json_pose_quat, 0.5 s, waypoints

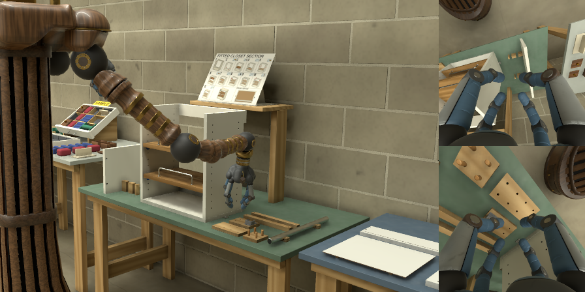R 743 -200 117, -3 14 -99, -24 96 15, 55, tips 0 -37 179, 38 0 179, 0 37 179, -37 0 179. L 423 552 559, 20 0 -98, -69 71 -14, 50, tips 0 35 178, 35 0 179, 0 -35 178, -35 0 178. Base. Camera -458 -1981 726, 52 84 -16, 85 -52 2
{"right": {"position": [0.743, -0.200, 0.117], "rotation": [0.008, 0.123, -0.990, -0.073], "gripper": 0.055, "thumb": [0.000, -0.037, 0.179], "index": [0.038, 0.000, 0.179], "middle": [0.000, 0.037, 0.179], "ring": [-0.037, 0.000, 0.179]}, "left": {"position": [0.423, 0.552, 0.559], "rotation": [0.094, -0.380, 0.919, -0.037], "gripper": 0.050, "thumb": [0.000, 0.035, 0.178], "index": [0.035, 0.000, 0.179], "middle": [0.000, -0.035, 0.178], "ring": [-0.035, 0.000, 0.178]}, "base": [0.000, 0.000, 0.000]}

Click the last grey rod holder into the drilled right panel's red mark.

{"right": {"position": [0.809, -0.211, 0.073], "rotation": [0.001, 0.128, -0.992, 0.001], "thumb": [0.000, -0.038, 0.178], "middle": [0.000, 0.038, 0.179]}, "left": {"rotation": [0.094, -0.380, 0.919, -0.038], "ring": [-0.034, 0.001, 0.178]}}
